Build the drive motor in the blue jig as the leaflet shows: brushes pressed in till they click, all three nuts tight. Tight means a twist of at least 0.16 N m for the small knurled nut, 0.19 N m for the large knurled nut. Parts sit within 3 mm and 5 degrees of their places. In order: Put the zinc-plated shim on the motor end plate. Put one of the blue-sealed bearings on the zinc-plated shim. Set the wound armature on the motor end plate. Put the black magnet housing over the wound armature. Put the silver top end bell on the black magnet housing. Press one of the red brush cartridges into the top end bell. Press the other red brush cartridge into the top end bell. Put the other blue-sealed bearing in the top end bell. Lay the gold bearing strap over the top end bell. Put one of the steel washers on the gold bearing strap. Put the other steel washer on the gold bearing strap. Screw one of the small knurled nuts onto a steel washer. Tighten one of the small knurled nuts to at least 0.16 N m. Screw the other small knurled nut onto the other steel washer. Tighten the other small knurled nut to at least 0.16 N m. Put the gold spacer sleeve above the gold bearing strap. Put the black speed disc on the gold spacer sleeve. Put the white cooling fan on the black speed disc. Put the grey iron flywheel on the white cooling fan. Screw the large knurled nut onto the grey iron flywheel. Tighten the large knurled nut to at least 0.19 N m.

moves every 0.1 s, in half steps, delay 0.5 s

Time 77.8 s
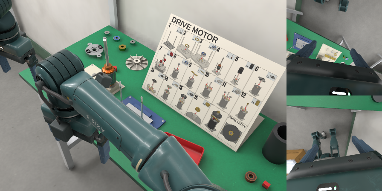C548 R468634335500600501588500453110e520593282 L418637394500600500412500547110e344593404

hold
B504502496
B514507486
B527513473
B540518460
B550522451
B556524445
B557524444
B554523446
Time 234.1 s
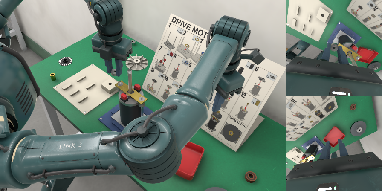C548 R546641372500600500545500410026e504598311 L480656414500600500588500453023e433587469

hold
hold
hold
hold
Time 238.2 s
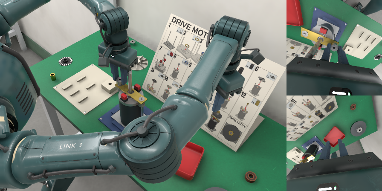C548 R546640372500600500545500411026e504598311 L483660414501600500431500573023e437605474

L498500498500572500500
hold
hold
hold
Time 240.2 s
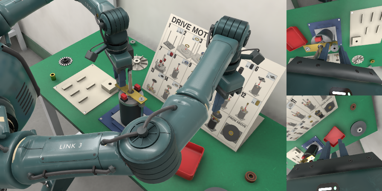C548 R546640372500600500545500411026e504598311 L483660414500600500440500580032e437605473

L500500500500382500500
L500500500498384500500
L500500500498382498500
L500500502500382498500
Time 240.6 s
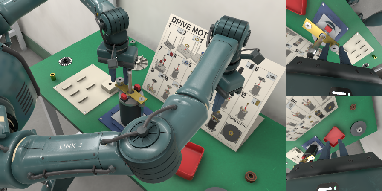C548 R546640372500600500545500411026e504598311 L483660414500600500400500508032e436601473

L500500500500382500500e497476492
L500500500500384500500
L500500500500382500500
L500500500498382500500
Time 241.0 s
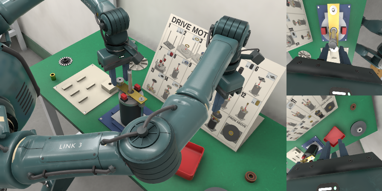C548 R546641372500600500545500411026e504598311 L483660414500600500427500431032e436599472

L500500500498382500500
L500500500500382500500
L500500500500384500500
L500500500500384500500e495472488
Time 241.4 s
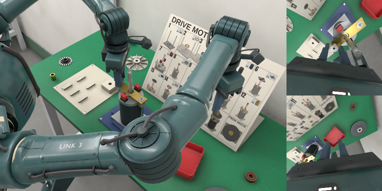C548 R546641372500600500545500410026e504598311 L483660414500600501503501400032e435594471

L500500500500384500500
L500500500500384500500
L500500500500408500468
L500500500500452500500
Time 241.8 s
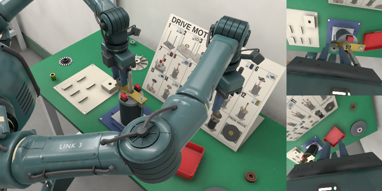C548 R546641372500600500545500411026e504598311 L483660414500600500577500437032e434591470

L500500500500486500500
hold
hold
hold
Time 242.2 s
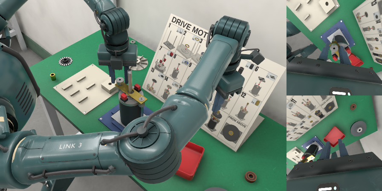C548 R546641372500600500545500411026e504598311 L483660414500600500599500514032e433585467

L500500502500526500500
L500500502500570500500
L502500502500604500500
L502500500500616500500
L502500500500616500500
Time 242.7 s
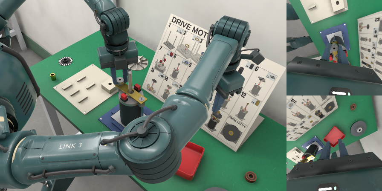C548 R546640372500600500545500411026e504598311 L483660414500600500597500526023e433585467

L502500502500616500500e503518508
L502500502500618500500
L502500500500618500500
L502500500500616500500
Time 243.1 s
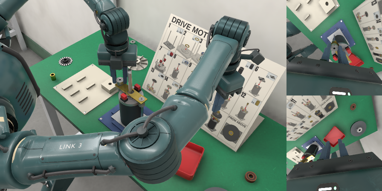C548 R545640372500600500545500411026e504598311 L483660414500600500596500473023e434589469

L502500500502618500500
L502500500502618500500e502514504
L502500500500618500500
L502500500500618500500
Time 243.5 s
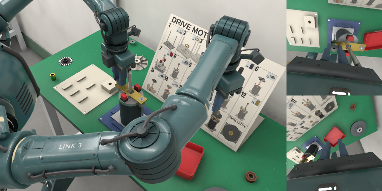C548 R545640372500600500545500411026e504598311 L483661414500600500544500410023e435594471

L502498500500616500500
L502498500500618500500e502510502
L502498500500618500500
L502498500500618500500
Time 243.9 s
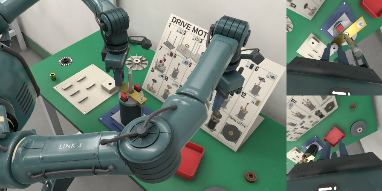C548 R546641372500600500545500411026e504598311 L483661414500600500462500408023e436598472

L502498498500618500500
L502498498500618500500
L502498498502618500500e502506500
L502498500502618500500
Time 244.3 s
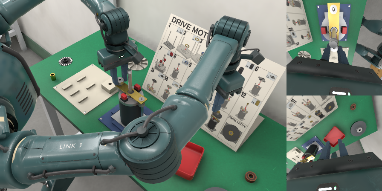C548 R546640372500600500545500411026e504598311 L483661414500600500405500468023e436601473

L502498500500618500500
L502498500500618500500
L502498500502618500500
L502498500502618500500
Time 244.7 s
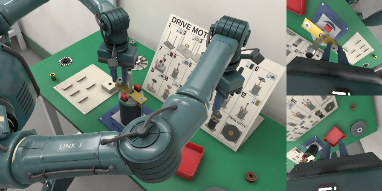C548 R546640372500600500545500411026e504598311 L483661414500600500413500549023e437604473

L502498500502616500500e502506500
L502498500502590500500
L502498500502546500500
hold
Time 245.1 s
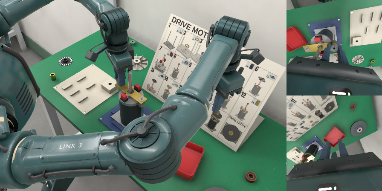C548 R546640372500600500545500411026e504598311 L483661414500600500479500598023e437607474

L502498500500502500500
hold
hold
L502498500500498498510
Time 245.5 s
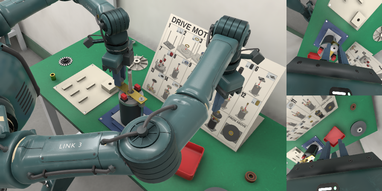C548 R546640372500600500545500411026e504598311 L483661414500600500548500588023e437609474

L502498500500498498509
hold
hold
L498502500500476500500
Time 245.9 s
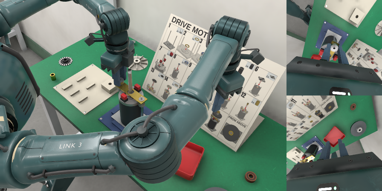C548 R546640372500600500545500411026e504598311 L483661414500600500551500586023e437609474

L498502500500430500500
L500500500500396500500e500484496
L500498500500384500500
L500500500498384500500
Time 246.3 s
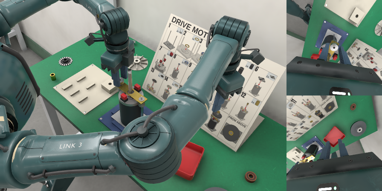C548 R546641372500600500545500410026e504598311 L483661414501600500550500587032e437608474

L500500500498382500500
L500500500498380500500
L500500500500382500500
L500500500500382500500
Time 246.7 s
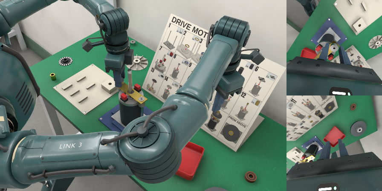C548 R546641372500600500545500410026e504598311 L483661414501600501500499600032e437606473

L500500500500384498500e498480496
L500500500500382498500
L500500500498382500500
L500500500498382500500
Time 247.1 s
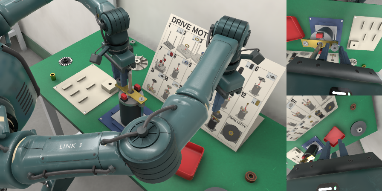C548 R546640372500600500545500411026e504598311 L483661414500600500425500566032e437604473

L500500500500384500500
L500500500500384500500
L500500500500382498500e496478496
L500500500500382498500
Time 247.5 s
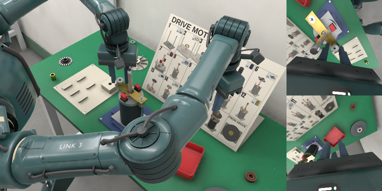C548 R546640372500600500545500411026e504598311 L483661414500600501401500487032e436601473

L498500500498382500500
L500500500498382500500
L500500500500382500500
L500500500500382500500
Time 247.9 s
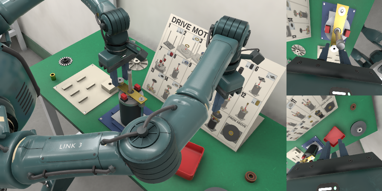C548 R546641372500600500545500411026e504598311 L483661414500600500443500418032e436598472

L500500500500382500500e495474490
L500500500500382500500
L500498500500384500500
L500500500500384500500
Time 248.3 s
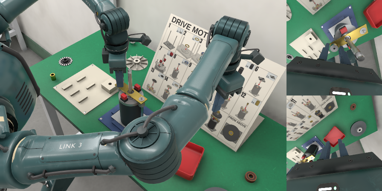C548 R546641372500600500545500411026e504598311 L483661414500600500524500403032e435594471

L500500500500382500500
L500500500500408500468
L500500500500454500500
L500500500500488500500
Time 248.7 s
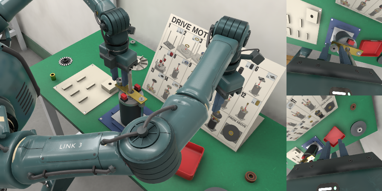C548 R546641372500600500545500410026e504598311 L483661414500600500589500454032e434589469

hold
L502500500500526498500
L502500500500570498500
L502500500500604500500
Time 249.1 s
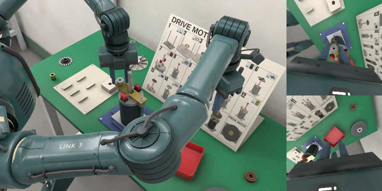C548 R546640372500600500545500411026e504598311 L483661414500600501597500524024e434586467

L502500500500616500500e503520510
L502500500500618500500
L502500500500618500500
L502500500500618500500
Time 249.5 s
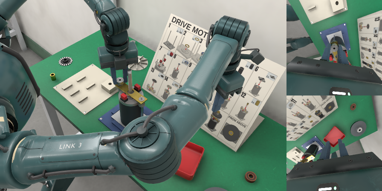C548 R546640372500600500545500411026e504598311 L483661414500600501599500513023e434587468

L502500500500618500500
L502500500500616500500e503516506
L502500500500616500500
L502500500502618500500
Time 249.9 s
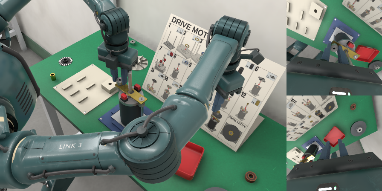C548 R545640372500600500545500411026e504598311 L483661414500600500577500436023e435592470

L502500500502618500500
L502500500500618500500
L502500500500618500500e502510502
L502500500500618500500
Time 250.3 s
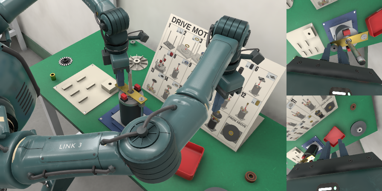C548 R546640372500600500545500411026e504598311 L483661414500600500504500400023e435596472

L502500500500618500500
L502500500500618500500
L502500500502618500500
L502500500502618500500
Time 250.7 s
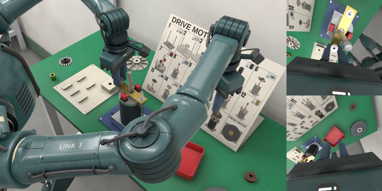C548 R546640372500600500545500411026e504598311 L483661414500600500428500431023e436600473

L502500500500616500500e502508500
L502500500500618500500
L502500500500618500500
L502500500500618500500
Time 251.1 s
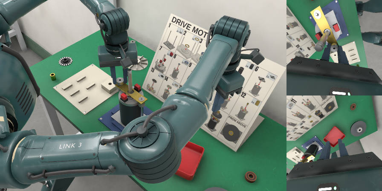C548 R546640372500600500545500411026e504598311 L483661414500600500400500509023e436603473

L502500500502618500500
L502500500502618500500e502506500
L502500500502618500500
L502500500502592500500
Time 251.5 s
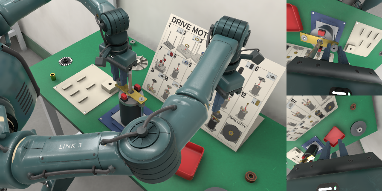C548 R546641372500600500545500410026e504598311 L483661414500600500441500581023e437606474

L502500500502546500500
L502500500500514500500
hold
hold
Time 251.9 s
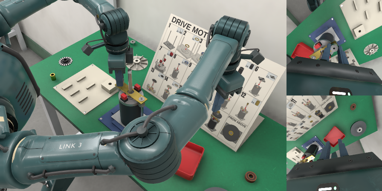C548 R546640372500600500545500411026e504598311 L483661414500600500521500598023e437608474

hold
L502500500500498498510
L502500500500498498509
hold
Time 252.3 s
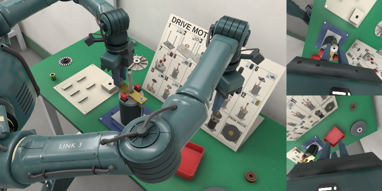C548 R545640372500600500545500411026e504598311 L483661414500600500551500586023e437609474

hold
hold
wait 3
L500500500500474500500
L500500500500430500500
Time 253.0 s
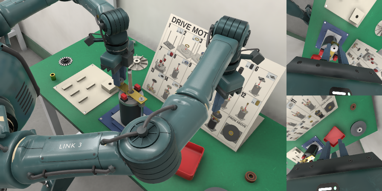C548 R546640372500600500545500410026e504598311 L483661414500600500550500586030e437609474

L500500500500394500500
L500500500500382500500e498484498
L500500500498382500500
L500500500498380500500
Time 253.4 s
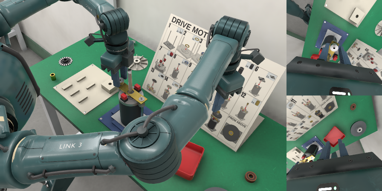C548 R546641372500600500545500410026e504598311 L483661414500600500545500589032e437608474

L500500500498380500500
L500500500500380500500
L500500500500380500500
L500500500500380500500e498484498
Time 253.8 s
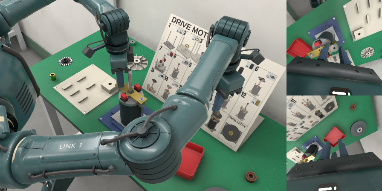C548 R546641372500600500545500410026e504598311 L483661414500600500468500595032e437606473

L500500500500382498500
L500500500500382498500
L500500500498382500500
L500500500498382500500e498484496
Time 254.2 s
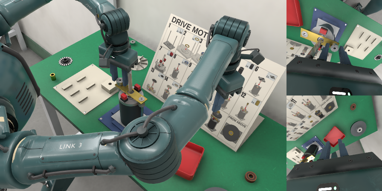C548 R546640372500600500545500411026e504598311 L483661414500600500407500537032e437604473

L500500500500380500500
L500500498500380500500
L500500500500382500500
L498500500500382498500e496480496
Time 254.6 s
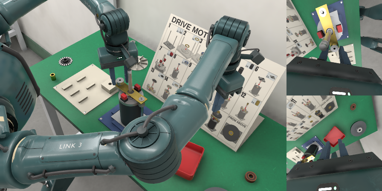C548 R546641372500600500545500411026e504598311 L483661414500600500411500454032e436601473

L500500500500380498500
L500500500500380500500
L500500500498382500500e495476492
L500500500500380500500
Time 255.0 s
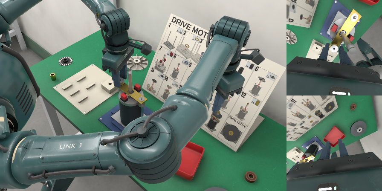C548 R546641372500600500545500410026e504598311 L483661414500600500476500403032e436598472

L500500500500406500468
L500500500500454500500
hold
hold
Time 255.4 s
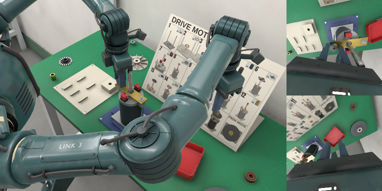C548 R546641372500600500545500411026e504598311 L483661414500600500558500418032e435593471

L500500500500526500500
L502500500500570500500
L502500500500606500500
L500500500500618500500
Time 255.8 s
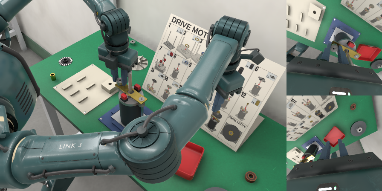C548 R546641372500600500545500411026e504598311 L483661414500600501586500450023e435591470

L500500500500620500500
L500500500500618500500e502514504
L500500500500618500500
L500500500500620500500
